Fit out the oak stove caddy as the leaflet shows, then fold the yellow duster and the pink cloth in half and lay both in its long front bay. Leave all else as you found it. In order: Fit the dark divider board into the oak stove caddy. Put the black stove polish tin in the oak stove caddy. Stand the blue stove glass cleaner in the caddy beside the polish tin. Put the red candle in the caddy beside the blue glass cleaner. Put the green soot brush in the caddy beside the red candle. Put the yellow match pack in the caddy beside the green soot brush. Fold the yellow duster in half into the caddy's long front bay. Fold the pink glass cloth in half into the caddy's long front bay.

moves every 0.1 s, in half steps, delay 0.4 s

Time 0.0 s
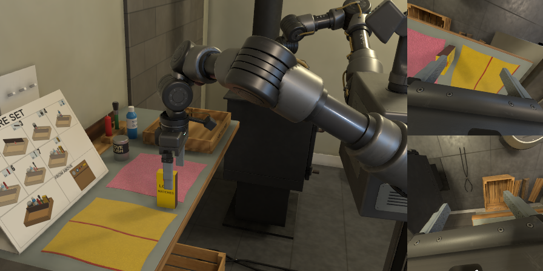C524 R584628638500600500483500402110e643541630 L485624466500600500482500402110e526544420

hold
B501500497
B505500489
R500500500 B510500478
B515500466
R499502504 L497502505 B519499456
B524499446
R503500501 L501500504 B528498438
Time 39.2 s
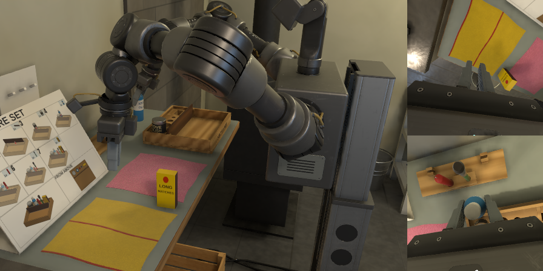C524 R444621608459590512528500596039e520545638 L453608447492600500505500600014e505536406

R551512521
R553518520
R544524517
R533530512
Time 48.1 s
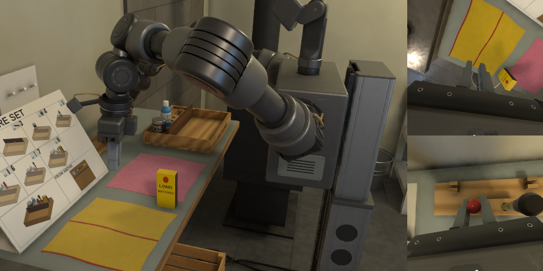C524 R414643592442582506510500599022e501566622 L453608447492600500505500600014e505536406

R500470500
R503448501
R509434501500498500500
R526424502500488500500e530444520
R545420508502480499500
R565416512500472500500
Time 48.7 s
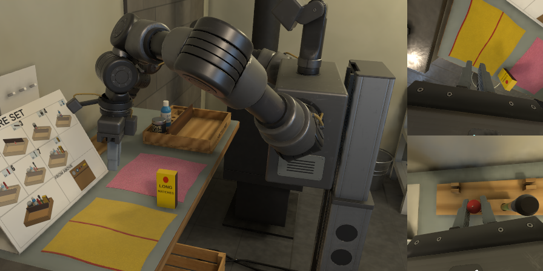C524 R414640592443582506510500599022e501565622 L453608447492600500505500600014e505536406

R578412514500466500500
R587416522499462498500
R592424531499460498500
R594438543499458498500
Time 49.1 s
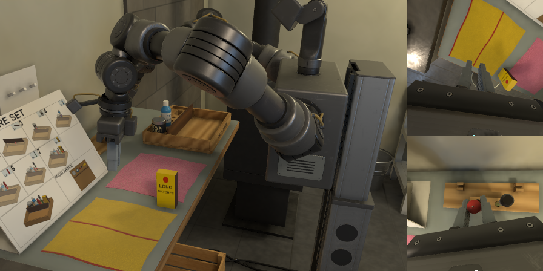C524 R419626593442582502502499600022e507555626 L453608446492600500505500600014e505536406

R594452553499458498500
R588468561499462498500
R578480563500466500500e589510572
R560494554500474500500e570512553
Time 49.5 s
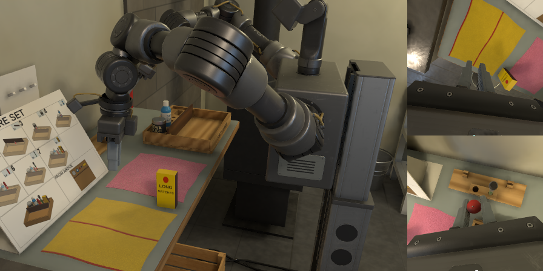C524 R436610598444582487477500597022e522546641 L453608446492600500505500600014e505536406

R549500545500478500500
R552508550499476498500
R564514561499468498500
R568532564500464500500
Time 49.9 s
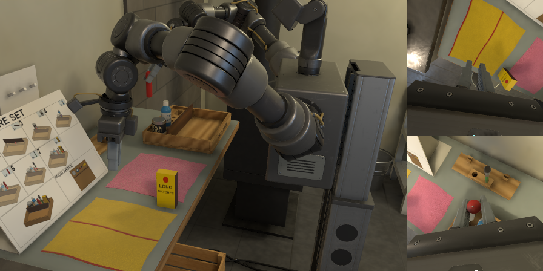C524 R453604611449581473453500588022e543546660 L453608447492600500505500600014e505536406

R561552556500462500500
R539578534500464500500
R519594513499468498500
R504594499499476498500e484534508
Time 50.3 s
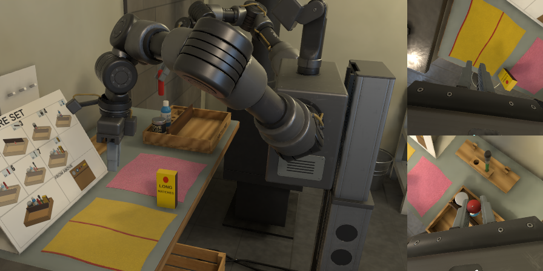C524 R464607621455582463436500577022e555552669 L453608446492600500505500600014e505536406

R501582497500486500500
R502560499501494502500
R504544501
R502522499
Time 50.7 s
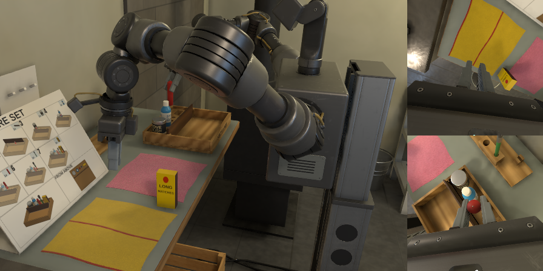C524 R470623626465582454421501562022e556561673 L453608447492600500505500600014e505536406

hold
hold
hold
R500500500
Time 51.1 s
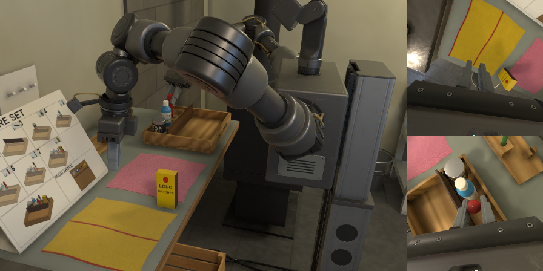C524 R470632625466582453420500560022e555564674 L453608447492600500505501600014e505536406

R501502502500498500500
R501508502
R500510500
R500512500
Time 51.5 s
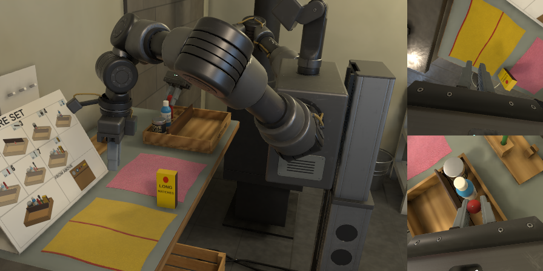C524 R470633625465582454420500560022e555565674 L453608447492600500505500600014e505536406

R500512500
R500512500
R500512500
R500512500
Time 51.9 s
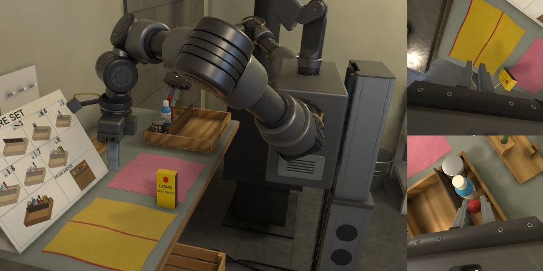C524 R470634626466582453419500559022e555566674 L453608447492600500505500600014e505536406

R502514499
R502514499
R500512500e497514503
R500512500e497516503
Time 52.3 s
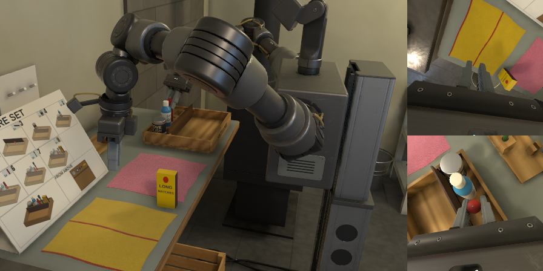C524 R470637626466582453419500559022e554567674 L453608447492600500505500600014e505536406

R501512502e497518503
R500514500e499512503
R500512500500500500500
hold
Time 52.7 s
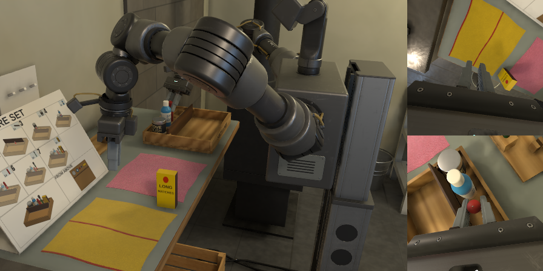C524 R470639625466582453419500559022e554568674 L453608447492600500505500600014e505536406

R500504500
R500500500
hold
hold
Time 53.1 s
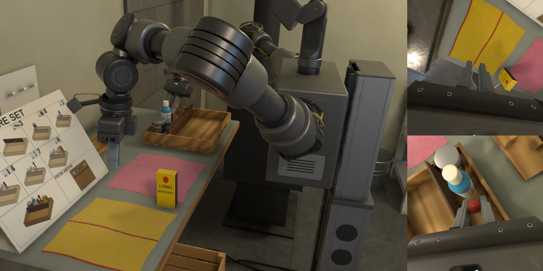C524 R470642626466582453419500559022e553571675 L453608447492600500505500600014e505535406

R500500500500500500510
R500500500500500500509
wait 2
R503496501
R506488504
R510476511
